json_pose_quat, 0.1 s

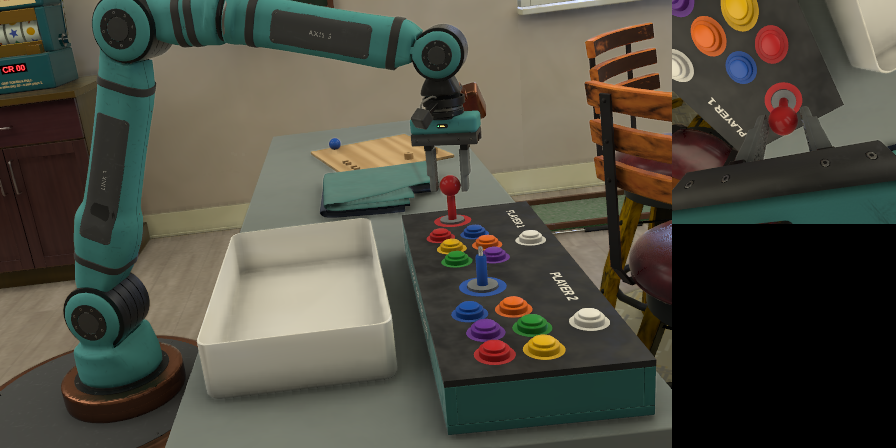R 737 -303 880, 0 0 -100, -87 48 0, 42. Base. Camera 393 -1473 1238, 11 94 -32, 98 -16 -12
{"arm": {"position": [0.737, -0.303, 0.880], "rotation": [0.001, 0.507, -0.862, 0.000], "gripper": 0.042}, "base": [0.000, 0.000, 0.000]}

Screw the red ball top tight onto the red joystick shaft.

{"arm": {"rotation": [0.001, 0.585, -0.811, 0.000]}}
